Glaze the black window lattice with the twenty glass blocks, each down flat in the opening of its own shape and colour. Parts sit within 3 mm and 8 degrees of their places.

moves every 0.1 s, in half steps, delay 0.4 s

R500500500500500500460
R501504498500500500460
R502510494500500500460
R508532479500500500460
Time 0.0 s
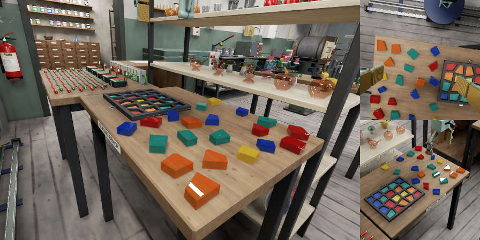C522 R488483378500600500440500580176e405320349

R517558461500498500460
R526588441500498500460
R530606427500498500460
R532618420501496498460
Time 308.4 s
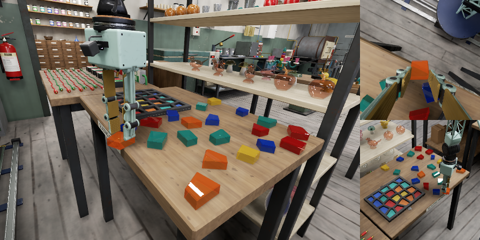C522 R463550367500600500417500556048e443350361

R515506504
R515506506
R513506506
R512506503
hold
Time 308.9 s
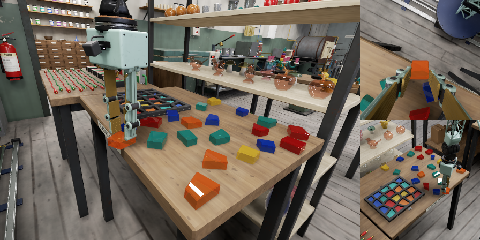C522 R465550368499600500417499556049e444350361

hold
hold
R502490501499500498515
R502474501
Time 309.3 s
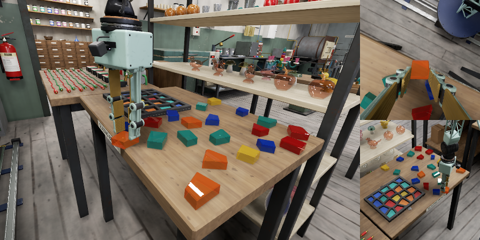C522 R467550369499600500417499556049e444350361

R500466500500506500500
R501468498500514500500
R501476496500534500500
R499484496500554500500
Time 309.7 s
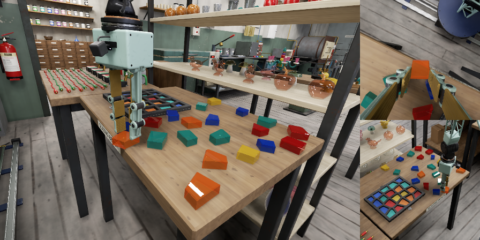C522 R467549369500600500417500556052e442348360

R502494494500570500500
R502500494500578500500
R502500494500582500500
R502500494500580500500
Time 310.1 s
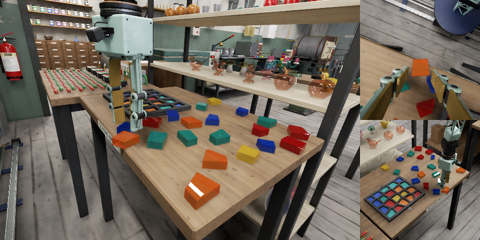C522 R467542368500600500433500575064e438344358

R502502494500580500500
R500502494500578500500
R501506496500572500500
R501506498500556500500
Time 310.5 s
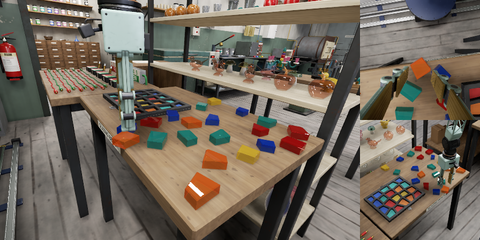C522 R467542367500600500487500599064e438344357

R501508498500538500500
R499508498500520500500
R499506498500508500500
R500504500
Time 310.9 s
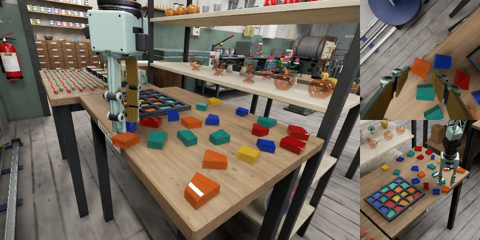C522 R468543366500600500535500594064e439344357

hold
hold
hold
R500516500
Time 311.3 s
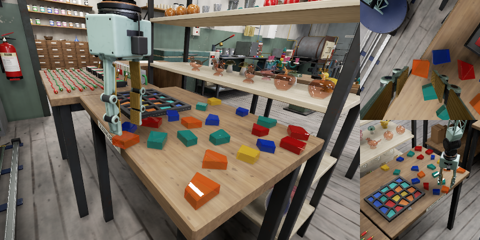C522 R467544365500600500547500588064e440345357

R502532499
R502536499
R500528500500500500495
R500518500
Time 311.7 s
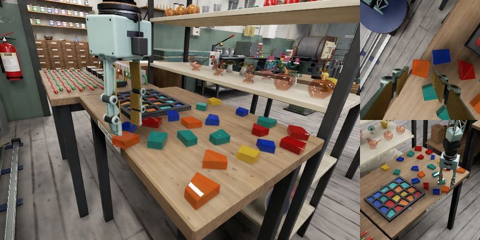C522 R467546365500600500547500588064e441346357

R500512500
hold
R500502500
hold
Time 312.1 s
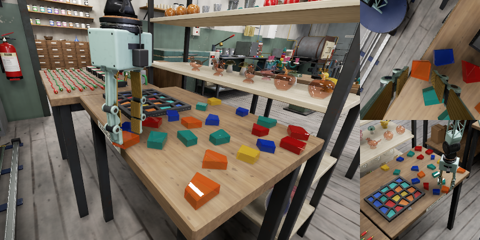C522 R468552365500600500547500588064e446352359

R500500500500500500485
hold
hold
hold
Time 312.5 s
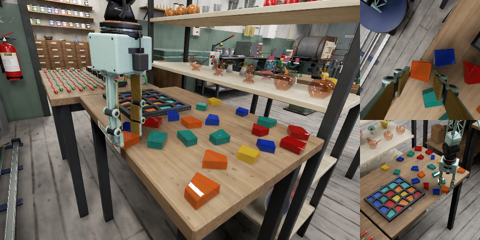C522 R468553365500600500547500588059e446352359

hold
R500500500500500500490
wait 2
R500478500
R499458502
R498448506500498500500
R502454515500492500500
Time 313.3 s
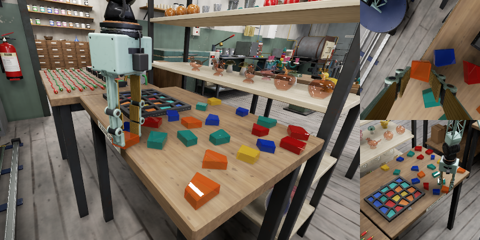C522 R468553365500600500547500588051e446352359

R506466541499480502500
R509478569499466502500
R512492594500454500500
R514496609500444500500
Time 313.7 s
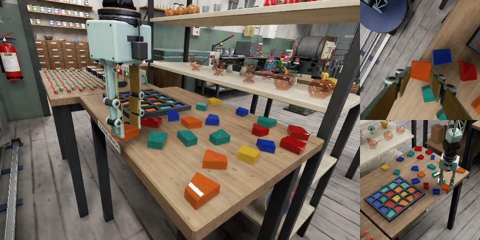C522 R468545366501600500546500589051e439345358

R515500620502440499500
R515502622504440499500
R513500620506440500500
R514502618506440500500
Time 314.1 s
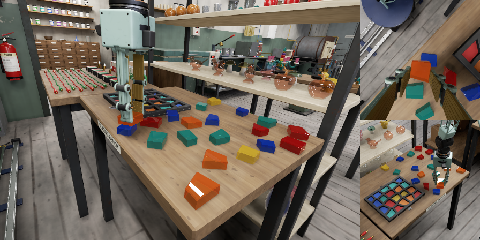C522 R470540385500600498514502599051e434345370

R512506609504446501500
R511510598504452499500
R508516577504462499500
R506522553504472499500
